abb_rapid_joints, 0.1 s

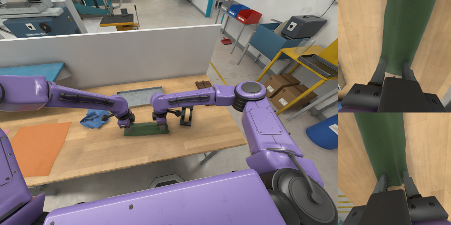R joints 89 24 76 100 -66 -91 19, 448 -28 30, -1 0 -100, 100 -9 -1, 43. L joints 129 16 26 108 -40 -46 -34, 465 158 31, 0 0 -100, -99 10 0, 42. Torso joints 756. Base. Head -10 55. Camera 121 -12 621, 56 -10 -82, -17 -98 0
T_ROB_R: MoveAbsJ [89.3,23.9,75.9,100.2,-66.1,-90.8,19.0], vmax, fine, tool0;
T_ROB_R: g_MoveTo 42.5;
T_ROB_L: MoveAbsJ [129.1,16.2,25.8,108.0,-40.3,-45.6,-33.7], vmax, fine, tool0;
T_ROB_L: g_MoveTo 42.0;
Set_torso [756.1];
Set_base [0.0,0.0,0.0];
Set_head [-9.9,55.0];

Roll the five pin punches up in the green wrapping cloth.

T_ROB_R: MoveAbsJ [88.5,23.8,75.9,99.9,-67.0,-90.4,18.9], vmax, fine, tool0;
T_ROB_L: MoveAbsJ [128.2,15.9,25.7,107.4,-40.8,-44.9,-33.7], vmax, fine, tool0;
Set_base [-0.2,0.0,0.0];
